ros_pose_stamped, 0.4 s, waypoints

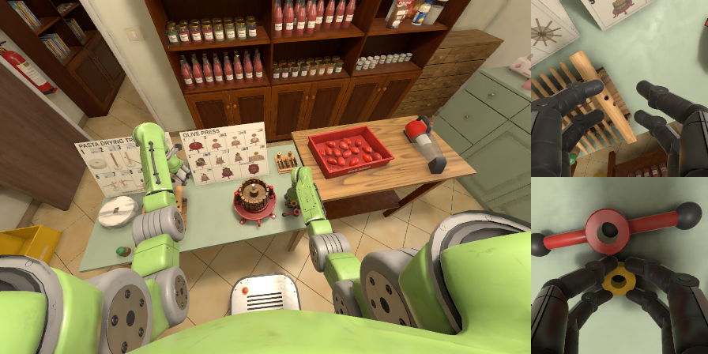R 491 -193 15, 0 0 -100, 8 100 0, 5, tips 21 -9 144, 18 13 145, -18 14 146, -18 -15 146. L 568 328 208, 0 0 -100, -40 -92 0, 34, tips 19 25 146, 18 -25 147, -18 -25 146, -18 25 146. Base. Head -5 56. Camera 105 -6 862, 55 -5 -83, -10 -100 0
right_pose: {position: {x: 0.4905, y: -0.1931, z: 0.0146}, orientation: {x: -0.038, y: -0.999, z: 0.002, w: 0.000}}
right_gripper: {position: 0.0054}
right_thumb: {thumb_x: 0.0212, thumb_y: -0.0086, thumb_z: 0.1438}
right_index: {index_x: 0.0184, index_y: 0.0128, index_z: 0.1450}
right_middle: {middle_x: -0.0184, middle_y: 0.0139, middle_z: 0.1455}
right_ring: {ring_x: -0.0184, ring_y: -0.0151, ring_z: 0.1462}
left_pose: {position: {x: 0.5675, y: 0.3281, z: 0.2079}, orientation: {x: 0.979, y: -0.206, z: -0.001, w: 0.000}}
left_gripper: {position: 0.0336}
left_thumb: {thumb_x: 0.0186, thumb_y: 0.0249, thumb_z: 0.1464}
left_index: {index_x: 0.0184, index_y: -0.0247, index_z: 0.1465}
left_middle: {middle_x: -0.0184, middle_y: -0.0251, middle_z: 0.1463}
left_ring: {ring_x: -0.0184, ring_y: 0.0251, ring_z: 0.1462}
base: {forward: 0.0000, left: 0.0000, turn_left: 0.000}
head: {pan: -0.095, tilt: 0.979}

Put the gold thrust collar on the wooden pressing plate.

right_pose: {position: {x: 0.4947, y: -0.1389, z: 0.1454}, orientation: {x: -0.086, y: -0.996, z: 0.002, w: 0.000}}
right_gripper: {position: 0.0000}
right_thumb: {thumb_x: 0.0186, thumb_y: 0.0055, thumb_z: 0.1363}
right_index: {index_x: 0.0184, index_y: -0.0143, index_z: 0.1302}
right_middle: {middle_x: -0.0184, middle_y: -0.0152, middle_z: 0.1301}
right_ring: {ring_x: -0.0184, ring_y: 0.0155, ring_z: 0.1301}
left_pose: {position: {x: 0.5675, y: 0.3283, z: 0.2082}, orientation: {x: 0.979, y: -0.206, z: -0.001, w: 0.001}}
left_index: {index_x: 0.0184, index_y: -0.0244, index_z: 0.1465}
left_middle: {middle_x: -0.0184, middle_y: -0.0252, middle_z: 0.1462}
left_ring: {ring_x: -0.0184, ring_y: 0.0252, ring_z: 0.1461}
base: {forward: 0.0001, left: 0.0000, turn_left: 0.000}
head: {pan: -0.092, tilt: 0.978}
